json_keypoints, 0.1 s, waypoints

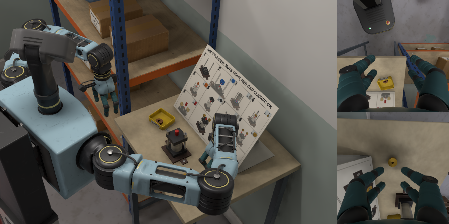R 463 -289 64, 2 8 -100, -98 22 0, 34, tips 19 -25 131, 19 25 131, -19 25 131, -19 -25 131. L 329 134 159, 0 0 -100, 26 96 0, 72, tips 19 44 131, 19 -44 131, -19 -44 131, -19 44 131. Base. Camera -340 -859 1255, 51 51 -69, 71 -70 1
{"right": {"points": [460.9, -298.3, 183.4, 489.5, -294.6, 63.7, 436.3, -282.9, 63.8], "thumb": [19.0, -25.4, 131.1], "index": [18.6, 25.2, 130.8], "middle": [-18.6, 25.5, 130.9], "ring": [-18.6, -24.9, 130.9]}, "left": {"points": [329.1, 133.9, 279.1, 341.0, 178.4, 159.1, 316.8, 89.7, 159.1], "thumb": [18.6, 43.9, 130.6], "index": [18.6, -44.2, 131.2], "middle": [-18.6, -44.1, 131.0], "ring": [-18.6, 44.1, 131.4]}, "base": [0.0, 0.0, 0.000]}

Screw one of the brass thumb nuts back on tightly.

{"right": {"points": [460.8, -298.8, 181.2, 489.4, -294.9, 61.6, 436.8, -282.9, 61.6], "thumb": [18.9, -25.6, 131.1], "index": [18.6, 25.5, 130.9], "middle": [-18.6, 25.8, 130.9], "ring": [-18.6, -25.2, 131.0]}, "left": {"points": [329.1, 133.2, 279.7, 340.2, 177.6, 159.6, 317.0, 88.8, 159.7], "thumb": [18.6, 43.8, 130.6], "index": [18.6, -44.6, 131.2], "middle": [-18.6, -43.9, 131.1], "ring": [-18.6, 45.2, 131.3]}, "base": [0.0, 0.1, 0.000]}
